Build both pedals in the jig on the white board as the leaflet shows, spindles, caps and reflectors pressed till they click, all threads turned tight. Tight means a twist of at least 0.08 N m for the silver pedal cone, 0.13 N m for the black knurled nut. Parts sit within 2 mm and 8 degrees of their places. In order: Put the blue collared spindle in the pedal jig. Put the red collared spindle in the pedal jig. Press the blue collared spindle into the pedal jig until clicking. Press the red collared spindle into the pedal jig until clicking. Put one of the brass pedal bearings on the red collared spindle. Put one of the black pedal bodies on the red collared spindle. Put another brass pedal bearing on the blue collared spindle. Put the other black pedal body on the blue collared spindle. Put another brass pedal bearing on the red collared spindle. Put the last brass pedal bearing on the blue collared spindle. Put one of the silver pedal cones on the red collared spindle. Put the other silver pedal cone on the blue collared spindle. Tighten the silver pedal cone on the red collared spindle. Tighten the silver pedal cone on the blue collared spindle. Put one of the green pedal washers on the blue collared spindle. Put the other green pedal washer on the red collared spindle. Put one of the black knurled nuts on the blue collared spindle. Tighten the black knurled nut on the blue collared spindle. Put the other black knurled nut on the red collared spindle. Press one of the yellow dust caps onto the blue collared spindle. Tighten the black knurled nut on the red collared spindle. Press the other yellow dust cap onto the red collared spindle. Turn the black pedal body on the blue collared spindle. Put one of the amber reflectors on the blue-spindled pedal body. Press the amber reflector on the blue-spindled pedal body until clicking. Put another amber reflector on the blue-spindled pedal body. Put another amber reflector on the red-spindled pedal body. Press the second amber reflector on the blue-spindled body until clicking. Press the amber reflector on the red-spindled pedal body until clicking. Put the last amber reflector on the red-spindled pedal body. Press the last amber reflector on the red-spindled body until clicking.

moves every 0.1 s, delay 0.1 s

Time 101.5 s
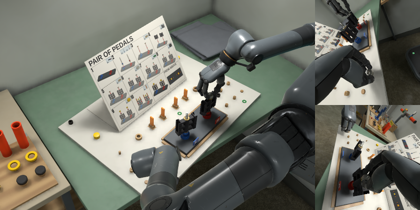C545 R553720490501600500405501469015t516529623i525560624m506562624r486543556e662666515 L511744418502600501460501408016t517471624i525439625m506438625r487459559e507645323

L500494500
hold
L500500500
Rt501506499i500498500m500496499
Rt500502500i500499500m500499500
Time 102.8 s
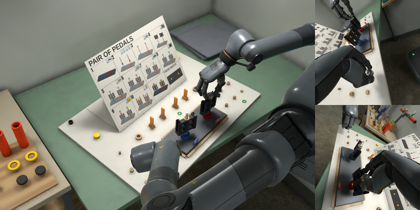C545 R553720490501600500405501469025t516525624i525566625m506568625r486543557e662665515 L511740418502600501460501409016t517471624i525439625m506438625r487459559e508642323

Rr500499505
R499501500r500499505
R497501499r500499504
R490500488r500499503
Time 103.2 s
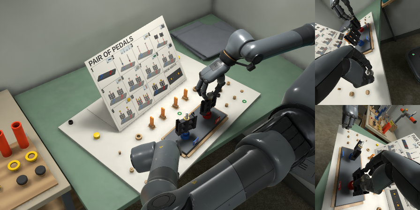C545 R553720490501600500405501469027t516525624i525569625m506569625r487541564e662666515 L511740418502600501460501409016t517471624i525439625m506438625r487459559e508642323

R489500479
R512500485
R534500499501500501500t501505499
R520500513
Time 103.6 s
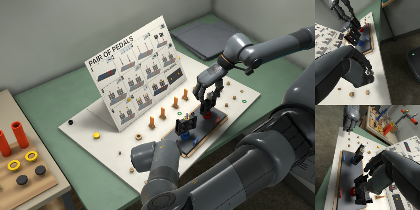C545 R552721485501600500405501469029t516523624i526569625m506569625r487540566e661668514 L511740418502600501460501409016t517471624i525439625m506438625r487459559e508642323

R493499523
R486500534t500499500
R493502536m500493498
R482501516m500497499
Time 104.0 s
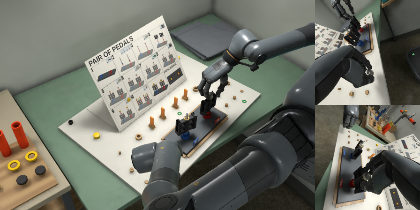C545 R555720492500600500405500469030t517525623i526572625m506571625r487540566e665663515 L511739417501600501460501408016t517471624i525439625m506438625r487459559e508642322

R470500491i500495499
R485499479m500501500
R508499479
R509499476
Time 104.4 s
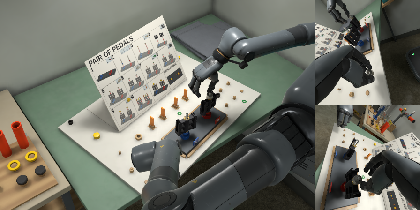C545 R547721493501600500405501469028t516524623i526569624m506569624r487540566e657668516 L511739418502600500460501409016t517471624i525439625m506438625r487459559e508642323

R502499472t505503500
R517499482t506508500i500501500
R533500498t504509499 Lt500494498i500503499
R518500513t500503500
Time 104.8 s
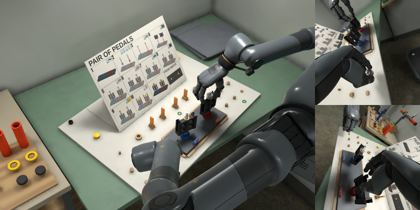C545 R552720485501600501405501470030t517523624i526569624m506569624r487540566e661669514 L511739418502600501460501409016t517471624i525439625m506438625r487459559e508642323

R492500524t499500500
R488501535
R494501535t499499500m500495499
R482500515i500497500
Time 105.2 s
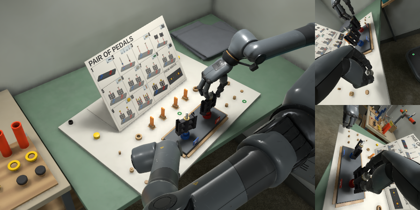C545 R555720492500600500405500469030t517525624i526572625m506571625r487540566e665663515 L511739417502600501460501408016t516471623i525439625m506438625r487459559e508642322

R470500490i499494500
R485499479i500498500
R509499479
R510500476
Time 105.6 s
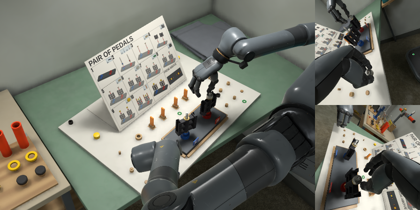C545 R547720493501600500405501469028t516525623i525569625m506569624r487540566e657668516 L511740418502600500460501409016t516471623i525439625m506438625r487459559e508642323

R502500472t505502500
R516499482t506507500
R533500498t504509499
R518500513t501503500
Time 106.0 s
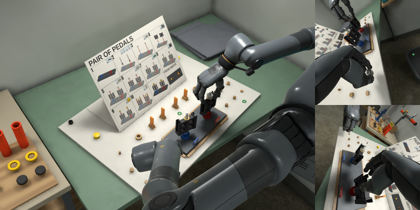C545 R552720485501600501405501470029t517523624i525569625m506569624r487540566e661669514 L511739418502600501460501409016t516471623i525439625m506438625r487459559e508642323

R493500523t499500500
R488500535
R494501536
R482501515
